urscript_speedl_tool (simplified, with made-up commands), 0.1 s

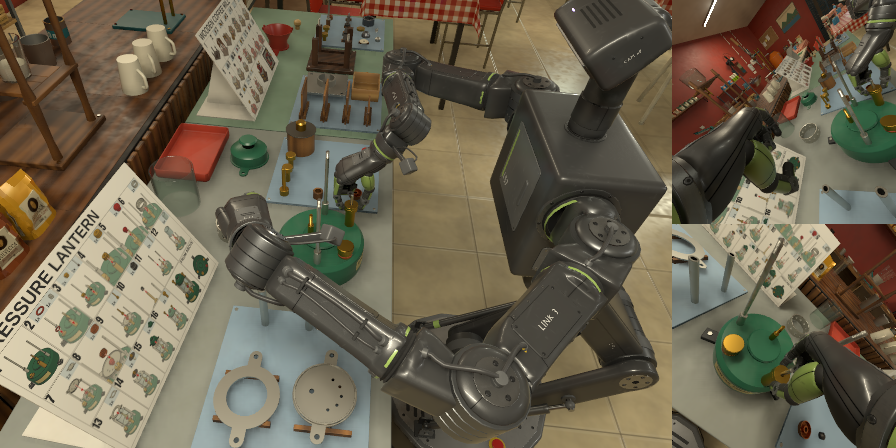R 69 683 746, 0 100 -1, -100 0 -8, 14, tips 17 26 125, 15 67 126, 7 44 73, -10 42 64, -22 40 58. L -106 563 526, -11 93 36, 29 37 -88, 28, tips 16 -17 107, 16 -76 108, 6 -44 74, -10 -40 66, -21 -39 59. Base. Camera 808, 4 71 71, 100 -5 0

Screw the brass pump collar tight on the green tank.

right: speedl(in_tool([0.000, 0.000, 0.000, 0.00, 0.00, 0.00]), a=5)
right: rq_move(200)
right: set_thumb([-0.003, -0.016, 0.000])
right: set_index([-0.003, 0.018, 0.000])
right: set_middle([0.000, 0.000, 0.000])
right: set_ring([0.000, 0.000, 0.000])
right: set_little([0.000, 0.000, 0.000])
left: speedl(in_tool([0.000, 0.000, 0.000, 0.00, 0.00, 0.00]), a=5)
left: rq_move(181)
left: set_thumb([0.000, 0.000, 0.000])
left: set_index([0.000, 0.000, 0.000])
left: set_middle([0.000, 0.000, 0.000])
left: set_ring([0.000, 0.000, 0.000])
left: set_little([0.000, 0.000, 0.000])
set_base([0.000, 0.000, 0.00])
